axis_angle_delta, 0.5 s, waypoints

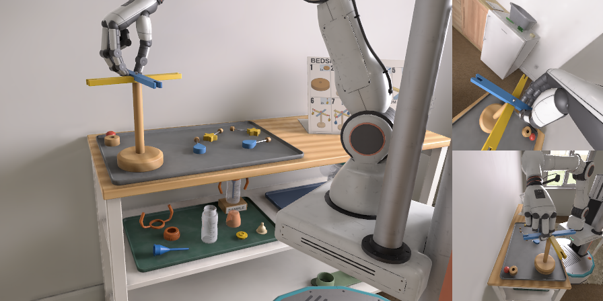R 648 262 263, -2 1 -100, 21 98 1, 17, tips 22 46 177, 34 84 178, 10 84 178, -15 61 79, -31 59 73. Camera -208 819 431, 62 -69 -36, -73 -68 4

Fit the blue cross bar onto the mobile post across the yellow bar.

position: 0.0 0.0 -0.7; rotation: 0.11 -0.99 0.04 0.4; gripper: 0.2; thumb: 0.4 3.7 -1.4; index: -0.3 -1.8 -0.7; middle: -0.1 -1.6 -0.8; ring: 0.1 0.0 0.0; little: 0.1 0.0 0.0
